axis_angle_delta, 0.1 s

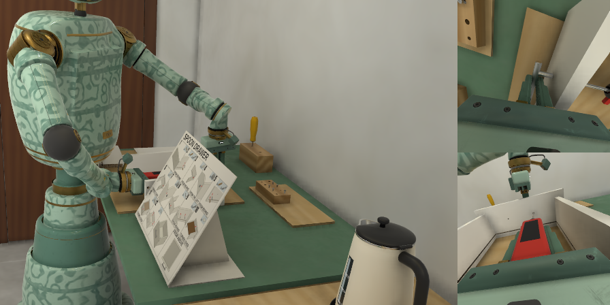R 372 -16 79, 72 70 -2, 70 -72 0, 42. L 499 136 89, 2 12 -99, -72 -69 -10, 11. Base. Camera 1033 -1454 644, -29 92 -28, 95 32 7

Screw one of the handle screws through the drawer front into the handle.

right position: 0.5 0.5 0.2; rotation: -0.23 0.60 -0.77 0.3; gripper: 3.2
left position: -0.4 -0.5 0.1; rotation: -0.69 0.56 -0.46 1.2; gripper: 0.0
base: 0.0 0.0 0.0
